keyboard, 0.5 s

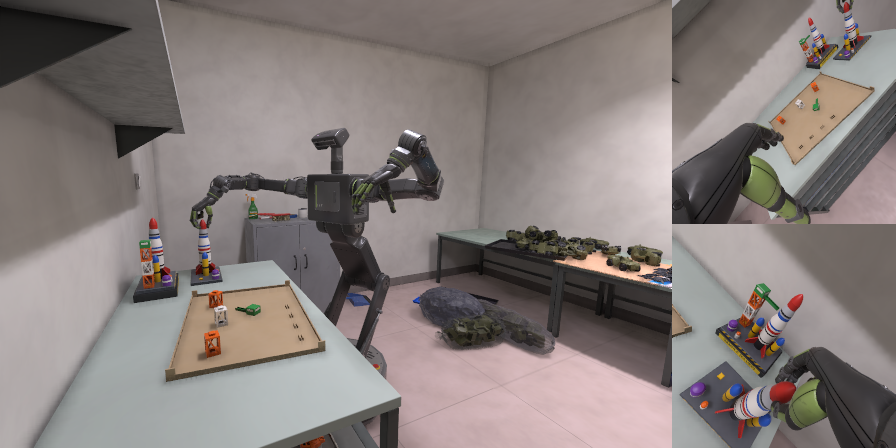R -621 221 1406, 0 100 0, -80 0 -60, 22, tips 14 28 124, 24 64 125, 5 65 126, -10 41 61, -21 40 55. L 115 95 913, -1 100 0, 99 1 16, 96, tips 15 12 123, 21 -106 124, 4 -106 125, -13 -107 122, -28 -104 102. Base. Camera 459, 0 15 99, 100 0 0

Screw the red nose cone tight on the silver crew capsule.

R> s1 e54 x15 ring 0 1 -3 little 0 1 -2
